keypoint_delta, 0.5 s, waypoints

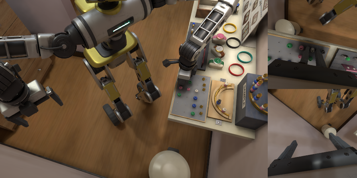R -340 541 222, 0 100 0, 82 0 57, 110. L 159 784 461, 0 100 0, 29 0 96, 21. Base. Camera 812, -8 88 47, 100 9 0

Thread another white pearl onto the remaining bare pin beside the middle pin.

R500500500 L499506501499499491504499508 B500500500
